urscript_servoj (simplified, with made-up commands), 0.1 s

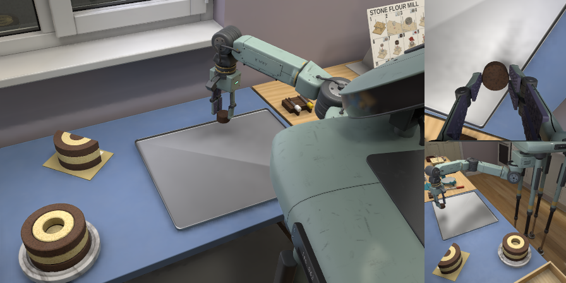R joints 23 103 -87 69 -79 97 -86, 833 127 96, 0 0 -100, 73 68 0, 43. Torso joints 567. Base. Camera -283 361 872, 77 -14 -62, -16 -99 2
servoj([0.4088, 1.7974, -1.5172, 1.2009, -1.3815, 1.6988, -1.5086])
rq_move(163)
set_torso([0.567])
set_base([0.000, 0.000, 0.0000])

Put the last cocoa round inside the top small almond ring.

servoj([0.4099, 1.7974, -1.5156, 1.2081, -1.3782, 1.6998, -1.5019])
rq_move(164)
set_base([0.000, 0.000, -0.0001])
